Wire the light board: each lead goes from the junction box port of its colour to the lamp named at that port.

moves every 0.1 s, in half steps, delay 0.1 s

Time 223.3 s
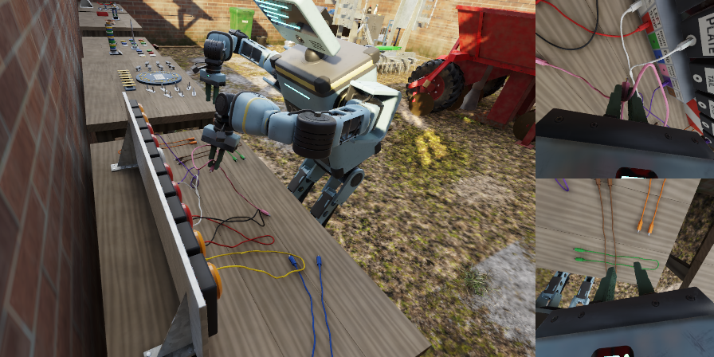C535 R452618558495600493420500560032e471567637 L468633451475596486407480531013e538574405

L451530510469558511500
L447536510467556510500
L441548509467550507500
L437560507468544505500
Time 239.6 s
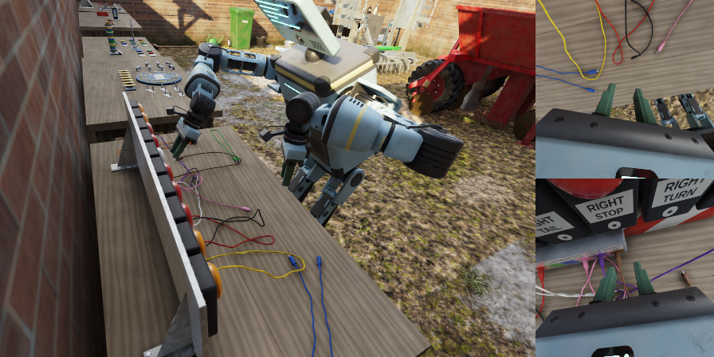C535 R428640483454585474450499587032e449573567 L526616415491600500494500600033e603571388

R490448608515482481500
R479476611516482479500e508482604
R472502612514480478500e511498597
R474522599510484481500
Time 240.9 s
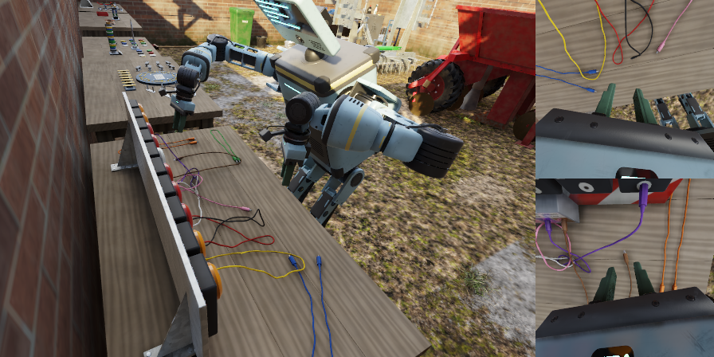C535 R422637521478596481434500575032e452569604 L526616416491600500494500600033e603571388

hold
hold
hold
hold
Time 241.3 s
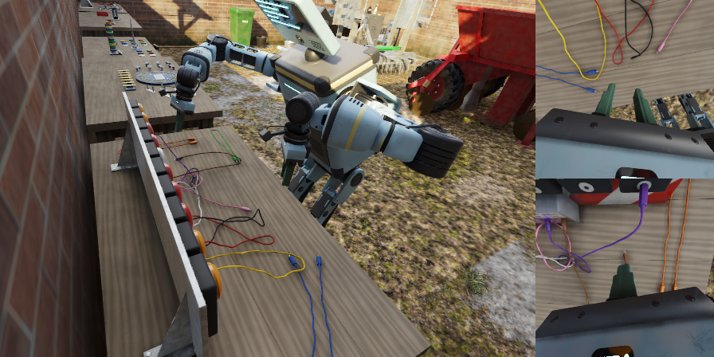C535 R422637521478596481434500575000e452569604 L526616416491600500494500600033e603571388

R496514495499500502500
R491538488495498504500
R488560484492498507500
R487572486490498510500
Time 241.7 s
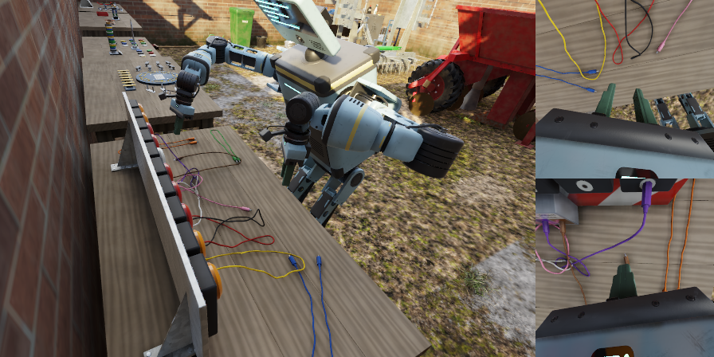C535 R420642519476595478433500574000e451571603 L526616416491600500494500600033e603571388

R490574490493500510500e495534493
R495568493495500504500e495526488
R496556495
R497544496499500502500
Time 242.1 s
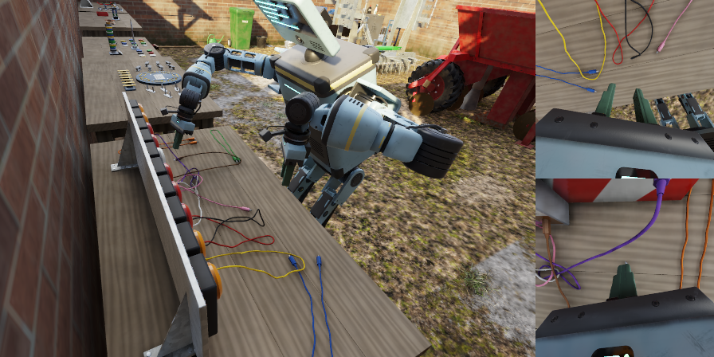C535 R419658517472592474433500574000e450579601 L526616416491600500494500600033e603571388

R501530498
R500512500
hold
hold
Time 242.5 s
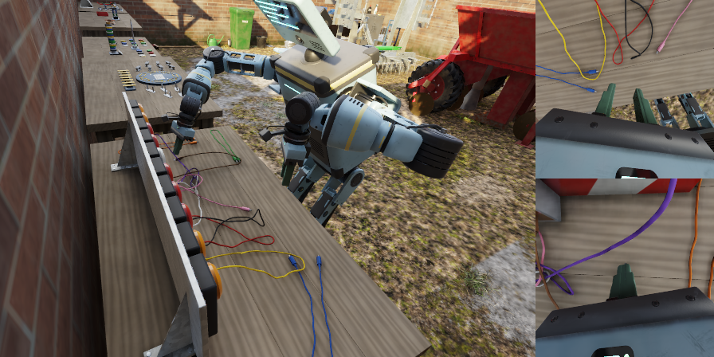C535 R418663517471592474433500574000e449582599 L526616416491600500494500600033e603571388

hold
hold
R500500500500500500532
hold
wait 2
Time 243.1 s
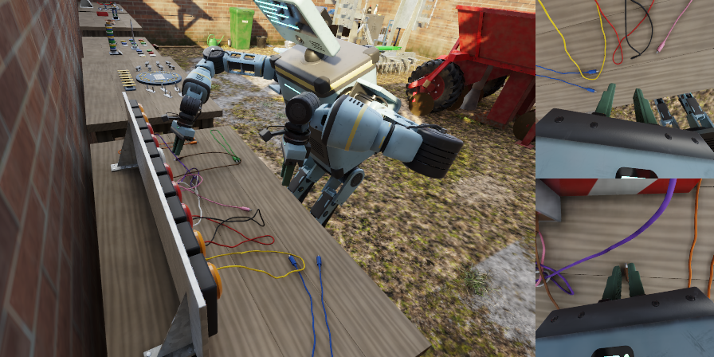C535 R418663517471592474433500574020e449582599 L526616416491600500494500600033e603571388

hold
hold
R502508505494500506500
R505518512482498520500
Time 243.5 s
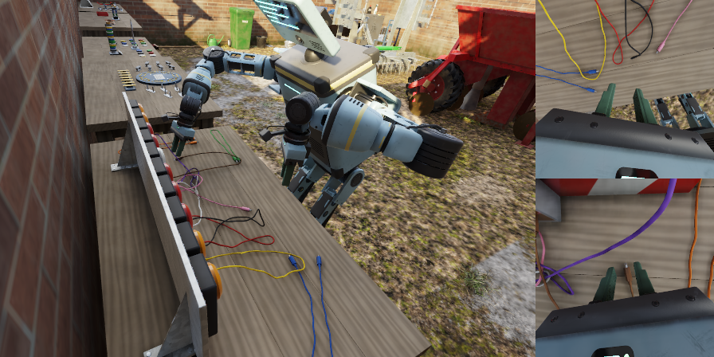C535 R418663517470592473433500574032e449582599 L526616416491600500494500600033e603571388

R509528514479498523500
R509532509485498515500
R505528503492500507500
R503520499496500503500
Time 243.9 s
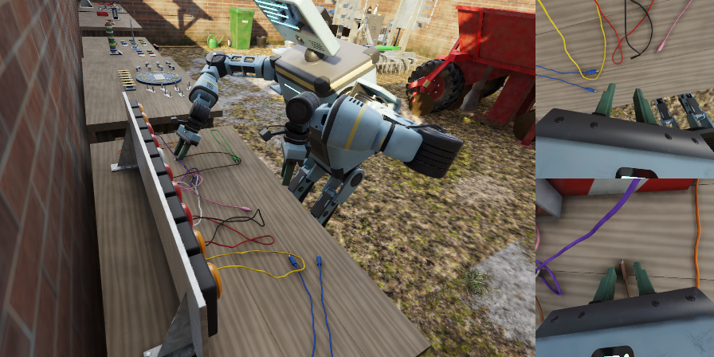C535 R420669519460584463432500573032e452588607 L526616416491600500494500600033e603571388

R500510500
hold
hold
hold
R500508500503500499468
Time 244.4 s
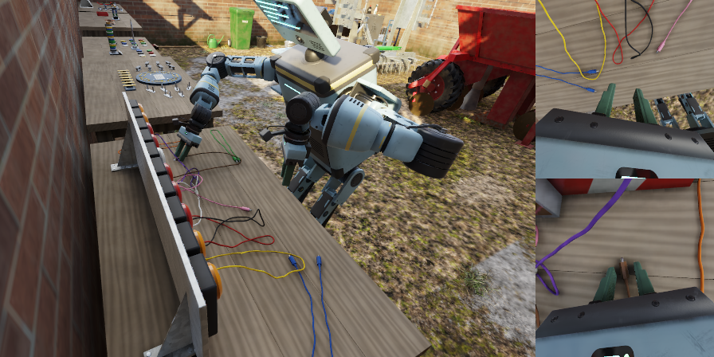C535 R420670519459583461432500573032e452590608 L526616416491600500494500600033e603571388

hold
hold
hold
hold
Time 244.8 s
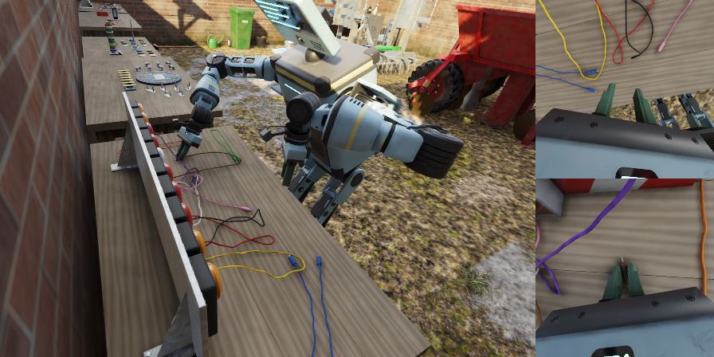C535 R421670519459583461432501573012e452590607 L526616416491600500494500600033e603571388

hold
R500490504
R509456505
R522418494
R532400483500502500500e500450500
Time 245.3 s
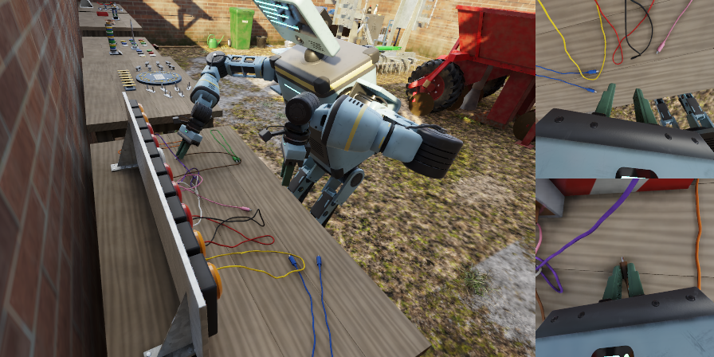C535 R422666519459583462432500573012e452588609 L526616416492600500494500600033e603571388

R532398465500506500500e493448478
R528402444501508498500e487452452
R523416424501510498500e482460424
R516430407500512500500e481464404
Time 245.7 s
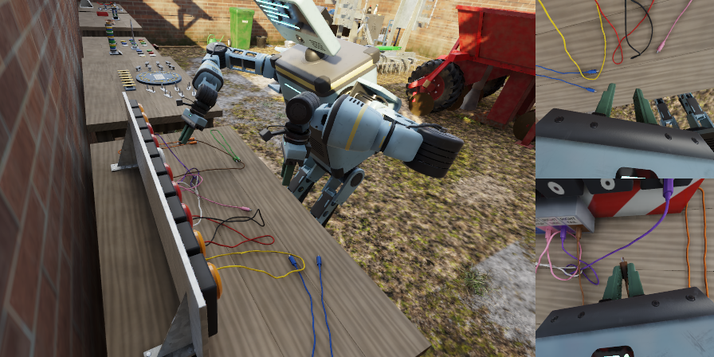C535 R428644512458583464435500576012e451577605 L526616416491600500494500600033e603571388

R517450396500514500500e486470386
R521466389500516500500
R525486386500516500500
R523502385499514502500
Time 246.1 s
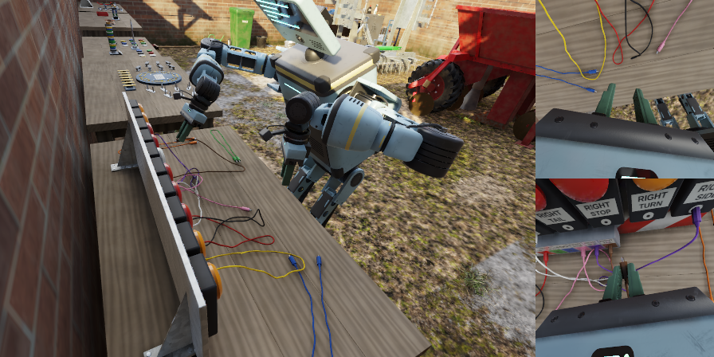C535 R432632489455583469443500582012e448570580 L526616416491600500494500600033e603570388

R514516389499512502500
R501530396499510502500
R486536415497506501500
R476536439
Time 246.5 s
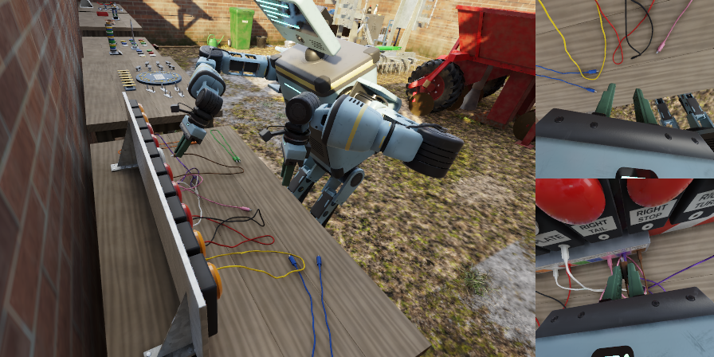C535 R435635464451583474452499588012e453574553 L526616416491600500494500600033e603571388

R478526465
R489512487
L500500500
hold
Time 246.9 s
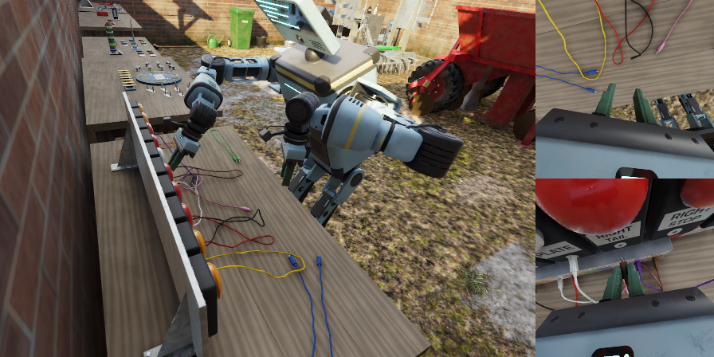C535 R431641455451583473453500588012e456579544 L526616416491600500494500600033e603571388

hold
R497500501
hold
hold
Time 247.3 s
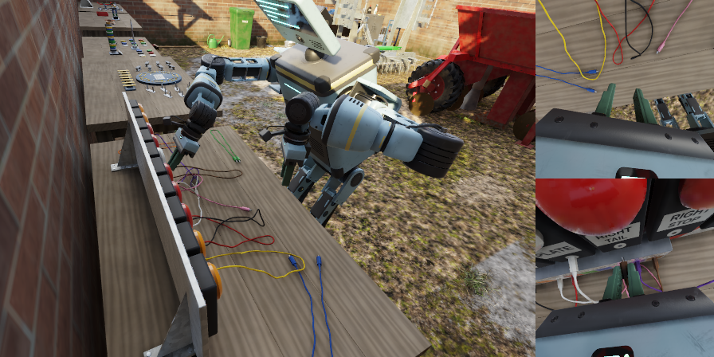C535 R431641456451583473452500588012e456579545 L526616415491600500494500600033e603571388

hold
R489500494
R479500489499500502500
R481500490
R486500492
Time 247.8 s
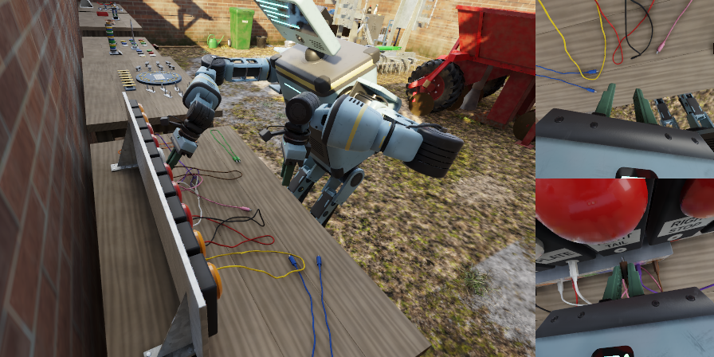C535 R428641454450582473453500588012e456579544 L526616416491600500494500600033e603571388

R488500493
R488500493
R485500494
R484500491
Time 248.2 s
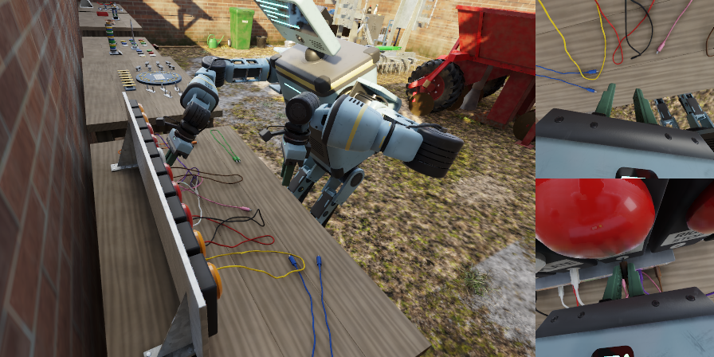C535 R426641453450582473452500588012e457580542 L526616416491600500494500600033e603571388

hold
hold
R488500496
hold
R487500495
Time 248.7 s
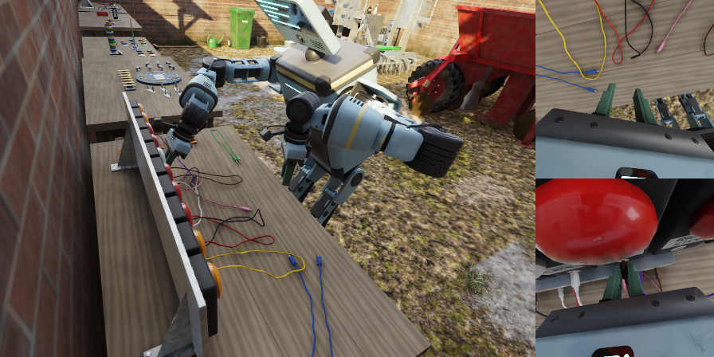C535 R425641452451583473452500588012e457580541 L526616416491600500494500600033e603571388

R482500491
R477500488
R481500490
R481500492
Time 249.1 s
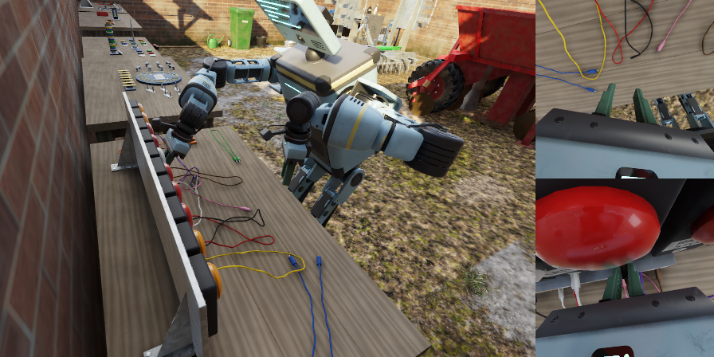C535 R424641452451583474452500588012e458580541 L527616416491600500494500600033e603571388

R492500498
R504500505
R507500504
hold
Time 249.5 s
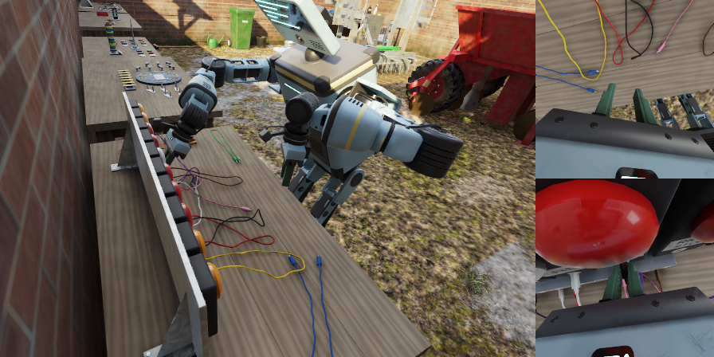C535 R424641452450582473452500588012e457580542 L526617415492600500494500600033e603571388

hold
R507498504500500500520
hold
hold
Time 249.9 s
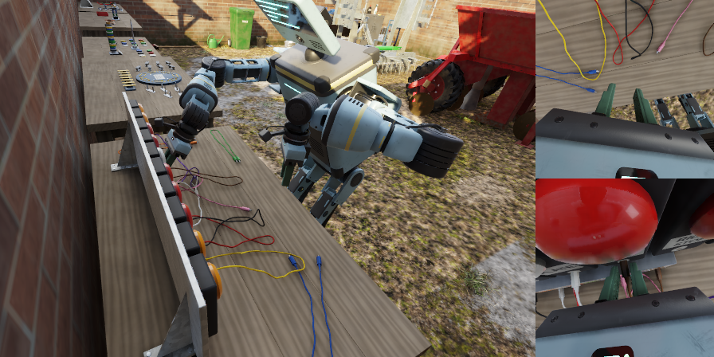C535 R425641452450582472452501588027e457580542 L526616415491600500494500600033e603571388

hold
R508488507503500499500 L490502506500492500500
R525464518 L476506519501476498500
R539444537503498499500 L469508529501460494500
